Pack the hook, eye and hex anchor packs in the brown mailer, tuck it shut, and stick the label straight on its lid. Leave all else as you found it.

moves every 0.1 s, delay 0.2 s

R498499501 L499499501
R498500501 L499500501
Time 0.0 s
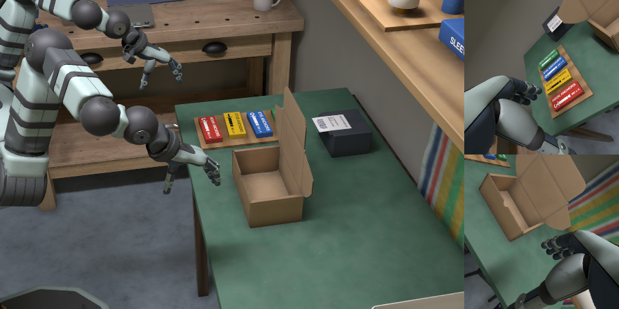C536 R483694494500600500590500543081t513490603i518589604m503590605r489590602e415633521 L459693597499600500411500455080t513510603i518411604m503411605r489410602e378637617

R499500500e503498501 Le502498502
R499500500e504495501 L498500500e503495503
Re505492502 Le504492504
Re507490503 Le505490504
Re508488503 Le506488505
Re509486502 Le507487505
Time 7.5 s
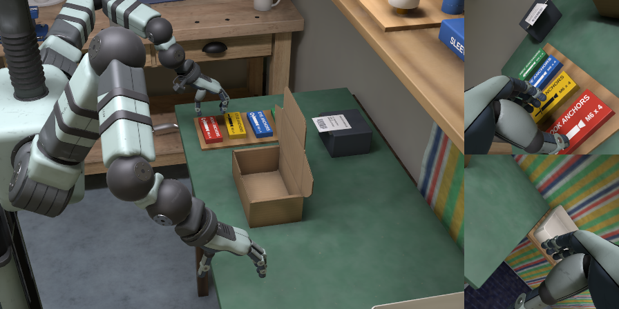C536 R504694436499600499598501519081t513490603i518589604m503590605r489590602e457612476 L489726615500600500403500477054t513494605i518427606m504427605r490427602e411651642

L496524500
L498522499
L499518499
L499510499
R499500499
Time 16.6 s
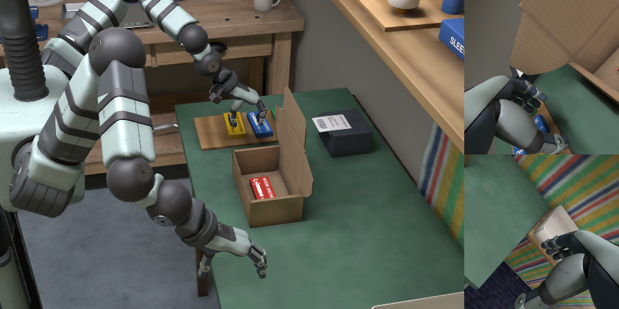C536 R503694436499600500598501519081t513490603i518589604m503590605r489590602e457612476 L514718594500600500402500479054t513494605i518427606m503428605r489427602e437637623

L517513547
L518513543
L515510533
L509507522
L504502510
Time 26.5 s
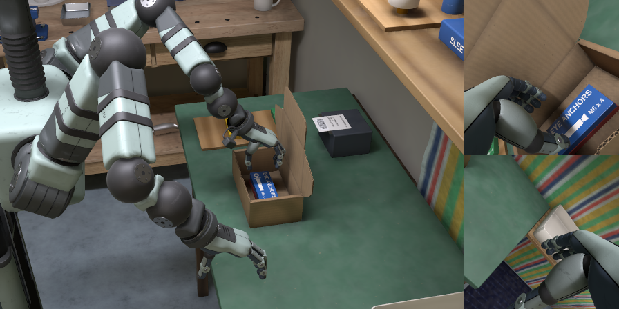C536 R504694435499600500598501519081t513490603i518589604m503590605r489590602e457612476 L522719552501600500401501483054t513494605i518427605m503428605r490427602e457635590

L486496553e478500546
L487497553e476502543
L488498552e475504540
L490500551500501500500e474508539
L496502552
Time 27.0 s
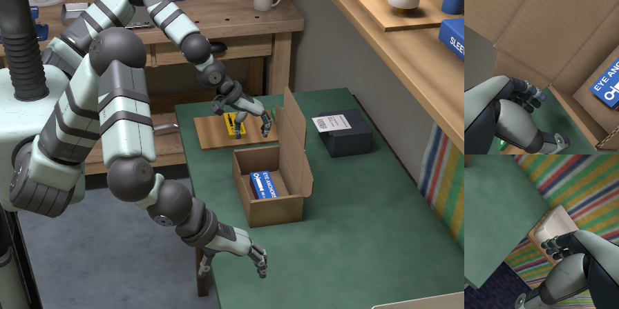C536 R504694435499600500598501519081t513490603i518589604m503590605r489590602e457612476 L515717580500600500401500483054t513494605i518427605m503428605r490427602e444634614

L503505552501501500500
L514506549
L524508544
L531509540500500500500
L534509538
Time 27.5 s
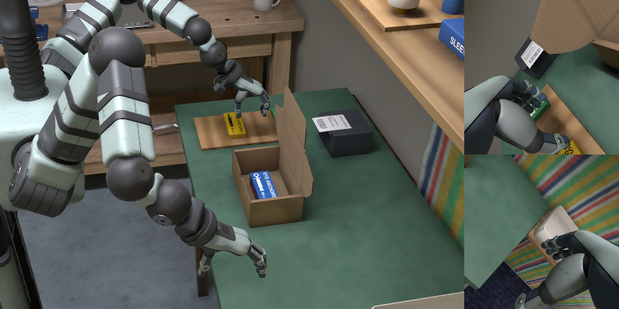C536 R503694436499600499598501519081t513490603i518589604m503590605r489590602e457612476 L520720607500600500401500484054t513494605i518427605m503428605r490427602e437641626

L535509536
L534509534
L528507529
L520505522
L512502513
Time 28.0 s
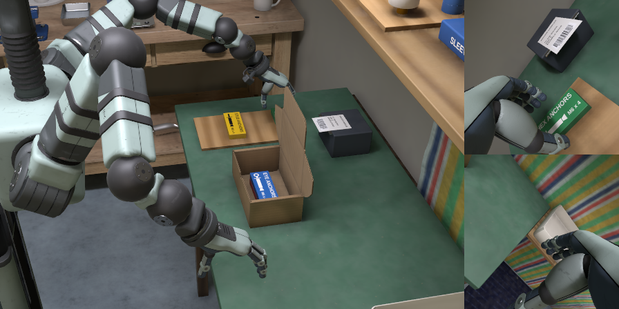C536 R504694436499600499598501519081t513490603i518589604m503590605r489590602e457612476 L538725626499600500401499485054t513494605i518427605m503428605r490427602e447650621

L504500505
hold
hold
hold
hold
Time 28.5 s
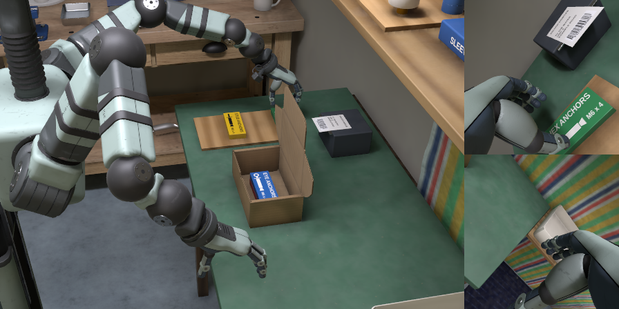C536 R504694436499600500598501519081t513490603i518589604m503590605r489590602e457612476 L541726629500600500401500485054t513494605i518427605m503428605r490427602e450653620

L499500499
hold
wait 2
L497508499
L496517498
L496524498500499500500
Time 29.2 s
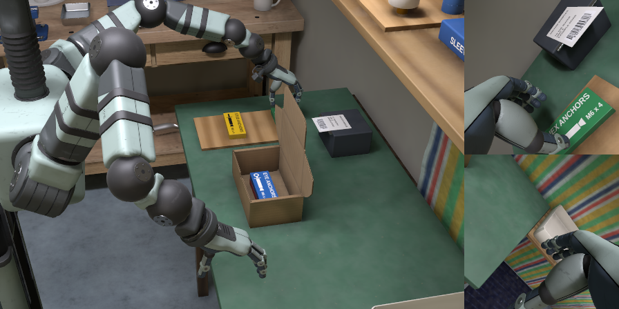C536 R504694435499600500598501519081t513490603i518589604m503590605r489590602e457612476 L541728629500600500401500485054t513494605i518427605m503428605r490427602e450653620

L498524499
L498522500
L498518500
L499510499
hold
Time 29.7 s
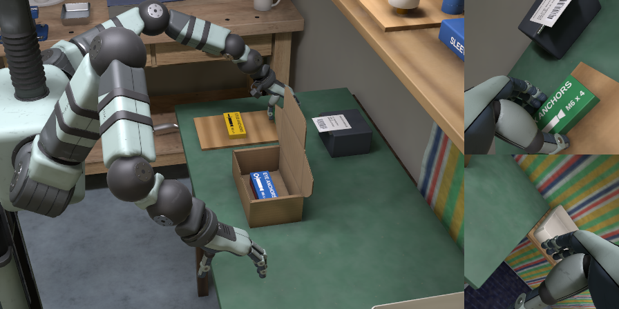C536 R504694436499600499598501519081t513490603i518589604m503590605r489590602e457612476 L540740628500600500401500484054t513494605i518427605m503428605r490427602e452659621

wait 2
Lt500497500i500503500m500504500r500504500
Lt500495500i500505500m500505500r500505500
Lm500505500r500505500
Lt500496500i500505500m500505500r500505500
Lt499496500i500505500m500505500r500505500
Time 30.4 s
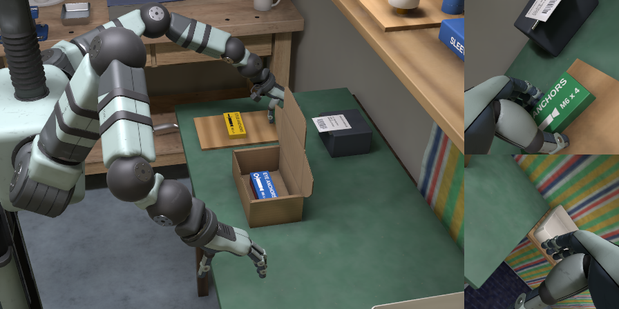C536 R504694436499600499598501519081t513490603i518589604m503590605r489590602e457612476 L540741628500600500401500484048t513492605i518431605m503431606r490431602e452660620

Lt499501500i500505500m500500499r500505500
Lt500495500i500502500m500501500r500501500
Lt500488499i499503499m500502499r500501500
Lt501482498i499505499m500504499r500501500
Lt501484498
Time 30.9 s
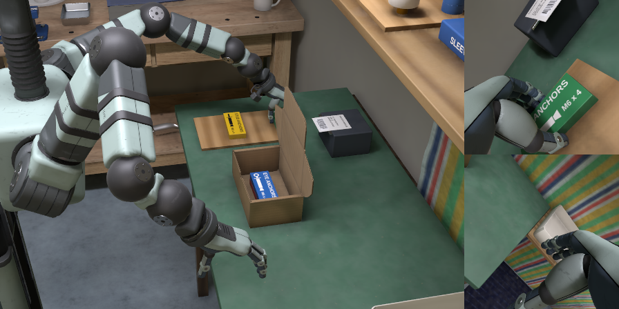C536 R504694436499600499598501519081t513490603i518589604m503590605r489590602e457612476 L540741628500600500401500484045t513492605i518434606m503433605r490435602e452660620

L499494500t500485498i500509499m500506499
L498485500e498497502
L495474497
L490466492
L482465484
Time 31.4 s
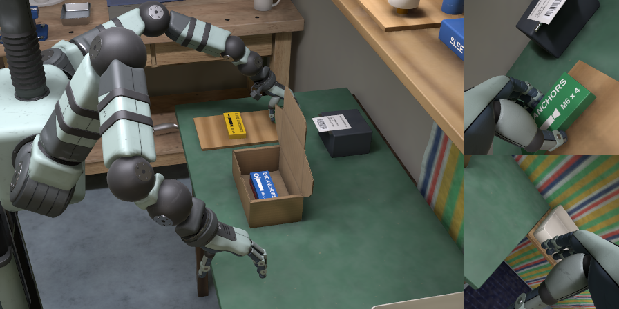C536 R504694436499600499598501519081t513490603i518589604m503590605r489590602e457612476 L540737628500600500401500484043t513489605i517434605m503434605r489434602e450657622

L471473475500499500500
L464481468500498500500
L462485467
L463485466500499500500
L465486463
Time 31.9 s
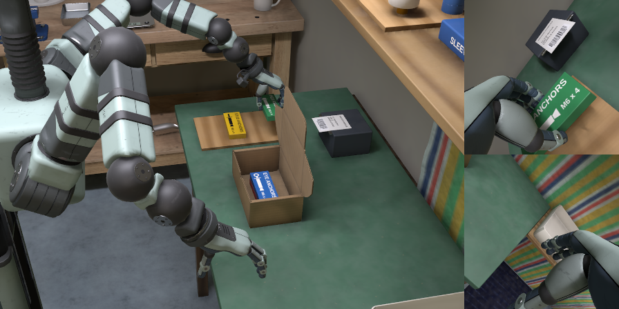C536 R503694436499600500598501519081t513490603i518589604m503590605r489590602e457612476 L527723617500600500402501482043t513489605i518434605m503434605r489434602e439644626

L472488459500499501500
L483490454
L495493450e520490476
L504496449
L509498449
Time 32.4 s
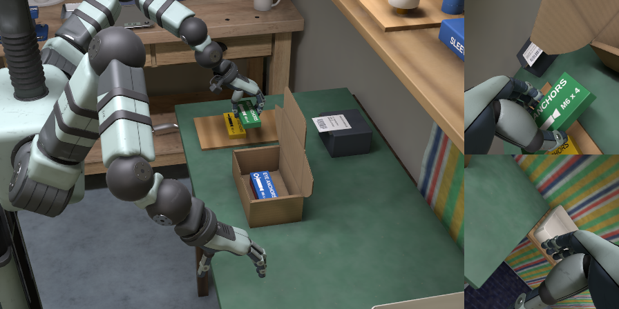C536 R503694436499600499598501519081t513490603i518589604m503590605r489590602e457612476 L513717595500600500402501480043t513489605i518434605m503434605r489434602e439636621

L511498449
L510499450
L510499450t499485498i500508499r500503499
L511499451
L511499453e519507461
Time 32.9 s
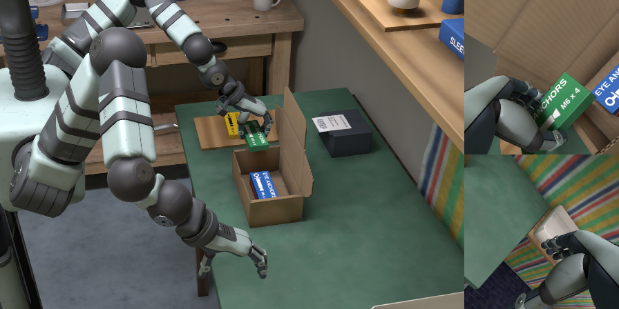C536 R504694435499600499598501519081t513490603i518589604m503590605r489590602e457612476 L519716568500600500402500480043t513489605i518434605m503434605r489434602e452633600

L509499462
L506500472
L503499484
L500499494
hold
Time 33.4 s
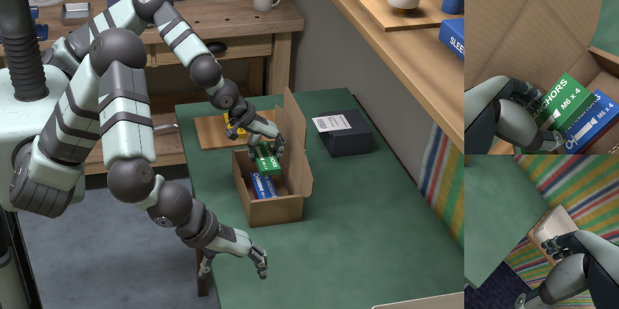C536 R504694435499600500598501519081t513490603i518589604m503590605r489590602e457612476 L525716547500600501402500481043t513489605i518434605m503434605r489434602e459635584

hold
hold
hold
hold
L498498502
Lt498485498r500502500
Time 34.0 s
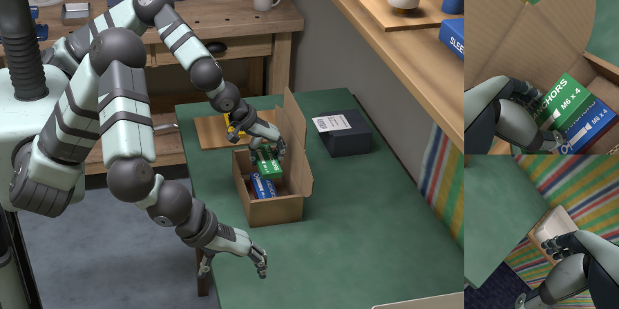C536 R504694435499600500598501519081t513490603i518589604m503590605r489590602e457612476 L525716546500600500402500481043t513489605i518434605m503434605r489434602e459635584

L499499502
hold
hold
L498506500
L497514500500501500500
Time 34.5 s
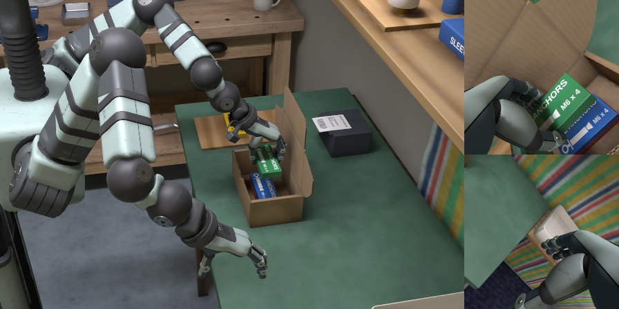C536 R504694435499600500598501519081t513490603i518589604m503590605r489590602e457612476 L525716546500600500402500481043t512489605i518434605m503434605r489434602e459635584

L497522500
L498526501
L498525501
L499520500
L499515500
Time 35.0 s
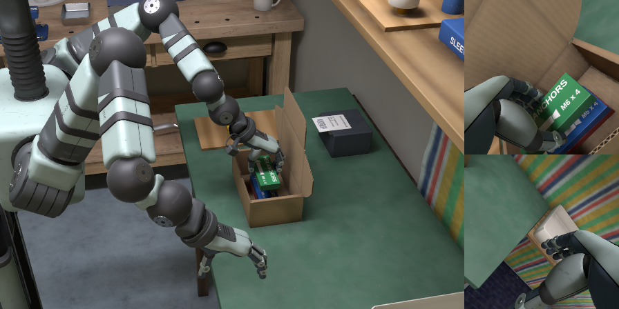C536 R504694435499600500598501519081t513490603i518589604m503590605r489590602e457612476 L524728546500600501402500481043t512489605i518434605m503434605r489434602e462641583

L498511501
L498505501
hold
Lt500485498
hold
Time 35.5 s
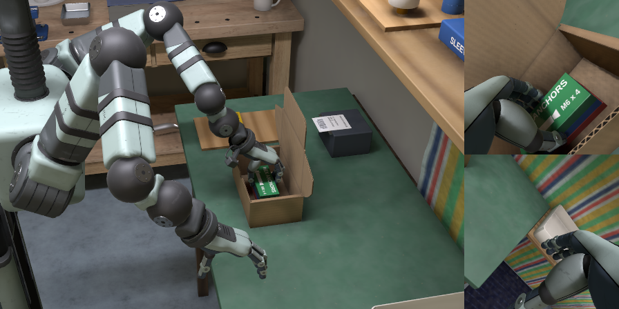C536 R504694435499600500598501519081t513490603i518589604m503590605r489590602e457612476 L524733546500600501402500482043t512489605i518434605m503434605r489434602e464644583

Lt501506500i500494500m500495500r500494500
Lt502511499
Lt503512499i499494500m500494500r501494500
Lt501508499i500494500m500494500r500495500
L499500501t499499500i500497500m500497500r500498500
Lt498495501i500499500
Li500501500
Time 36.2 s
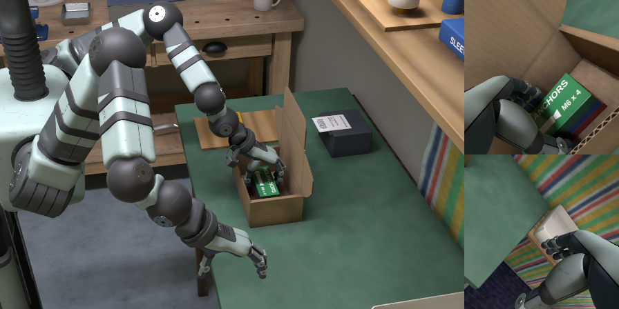C536 R504694435499600500598501519081t513490603i518589604m503590605r489590602e457612476 L524733546500600501402500481061t514500604i517426605m503426605r489426602e464644583

hold
Lt500498500
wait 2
Rt500511501i500499500m500488500r500493501
Rt500512502i500498501m500486501r500490502
Rt500513501i500497501m500487501r500491501
Rt500508500i500496501m500492500r500493500
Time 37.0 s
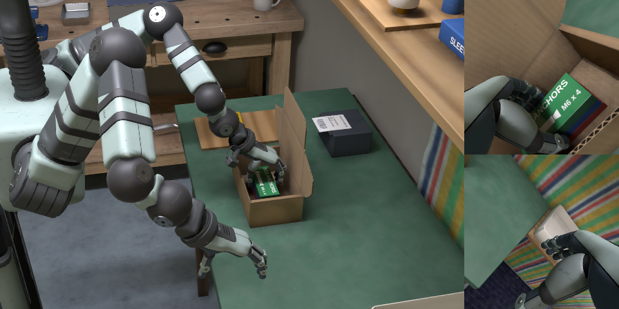C536 R504694435499600500598501519079t513495604i518588605m503584605r490587603e457612476 L524733546500600501402500481055t513494605i517427605m503426605r489426602e464644583

Ri500498500m500496499r500495499
Ri500498500r500495499
Ri500497500r500496499
Ri500495501
Ri500494501
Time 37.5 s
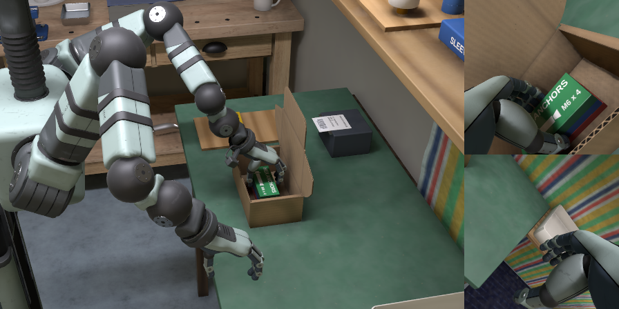C536 R504694435499600500598501519060t513505605i518583605m503573605r490575602e457612476 L524733546500600501402500481055t513494605i517427605m503426605r489426602e464644583

Ri500495500
hold
Ri500497500
Ri500496500
hold
R498499501
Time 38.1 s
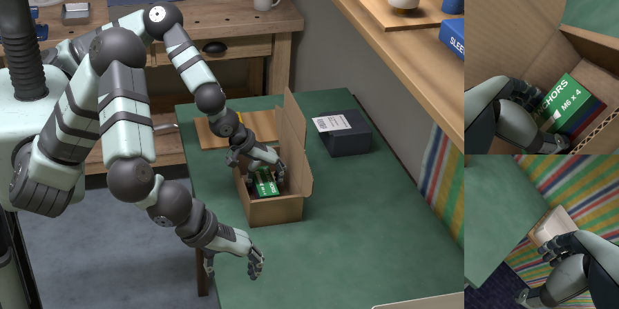C536 R504694435499600500598501519056t513505605i518575606m503573605r490574602e457612476 L524733546500600501402500481055t513494605i517427605m503426605r489426602e464644583

R497498501
hold
hold
hold
R502499508500496498500 L498489501
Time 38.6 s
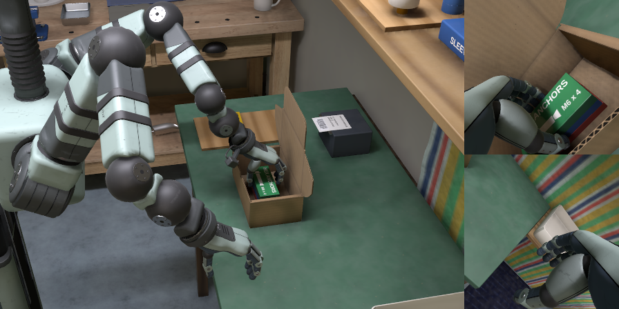C536 R503694435499600500598501519055t513505605i518573606m503573605r490574602e457612476 L524733546500600501402500481055t513494605i517427605m503426605r489426602e464644583

R505499515499491496500 L498477501
R508498523498485494500 L495465504500503499500
R510498529498480492500e496498498 L492460508501507498500
R512497534499477490500e494496493 L488465513503514495500
R513498535499477490500e497498492 L485474518505521492500
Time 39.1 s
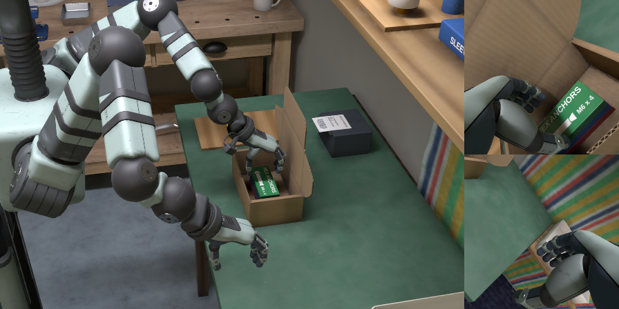C536 R508693444508600498592494539055t513505605i518573606m503573605r490574602e456611477 L523720548502600501401502486055t513494605i517427605m503426605r489426602e458636586

R514498535498476490500e498498490 L484479522506525491500e476490546
R514498536498476490500e501499490 L483481523506526491500
R514498535498476490500e503501490 L485481523506526491500
R513498534498476490500e504502488 L487481523506526491500
R514498534499476490500e507505489 L491483522506526491500
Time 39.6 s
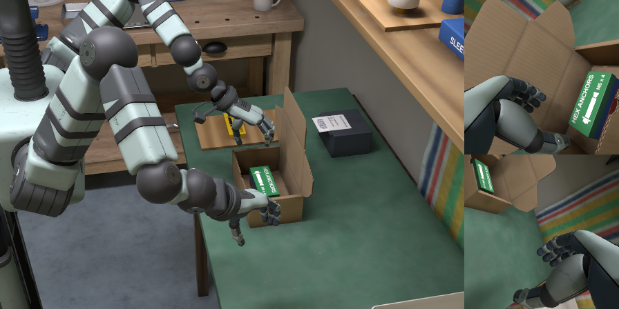C536 R516693463525597503564481575055t513505605i518573606m503573605r490574602e455610472 L516708559519598507406516531055t513494605i517427605m503426605r489426602e444630610

R514498534499477490500e510506489 L494485521506526491500
R514499533498477490500e511507488 L498486520506526491500
R514499533498476490500e512508486 L501487519506526490500
R514499533499476490500e514511487 L502488519506526490500
R515499532499477490500e517514492 L504488519506526491500
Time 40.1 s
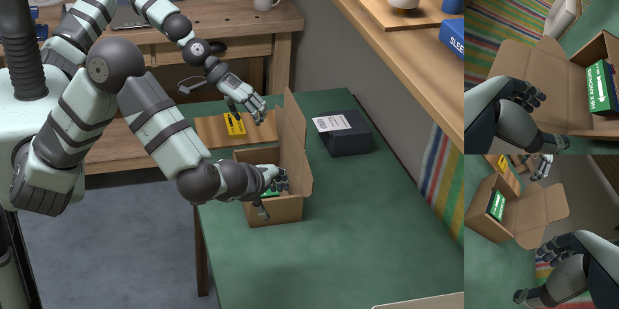C536 R525692482539591514521476595055t513505605i518573606m503573605r490574602e459613465 L514700570538592503435524572055t513494605i517427605m503426605r489426602e429637629

R515499532498477490500e519516492 L505489519507526491500
R515500532498476490500e520518492 L506491518507526491500
R516501529498476490500e523522490 L507493516506525491500
R516502526499477490500e525527491 L509494514506525491500
R515503521499477490500e525530489 L511496511506526491500
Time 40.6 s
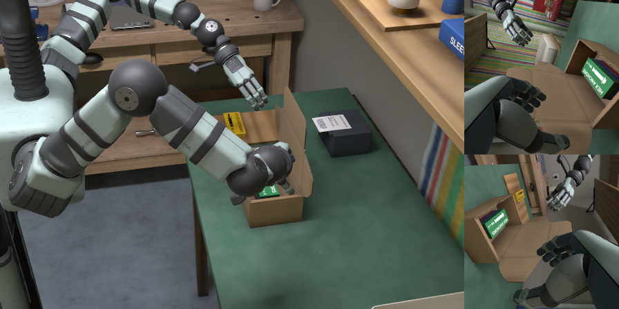C536 R534692500544584531473480594055t513505605i518573606m503573605r490574602e469621461 L518695579552585491480522595055t513494605i517427605m503426605r489426602e426642633

R513504516498476491500e525535487 L512499508506526491500
R513504513498477490500e526539488 L514502506506526491500
R514505512499477490500e525548492 L515503504506525491500
R513505511499478491500e524554495 L515504503506524492500
R513504509498481491500e522554500 L515505502505522492500
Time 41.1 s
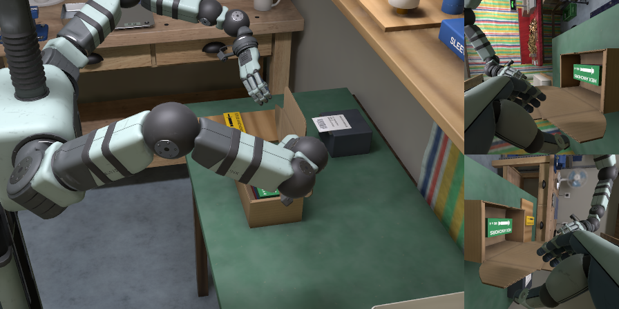C536 R542694511541578548432491573055t513505605i518573606m503573605r490574602e482640455 L526695583557578473530511595055t513494605i517427605m503426605r489426602e438644627

R510503507499485493500e514544505 L512504501504518494500
R506502505499489495500e510533508 L508503500503513495500
R501499503500494497500 L503501500502507497500
hold
hold
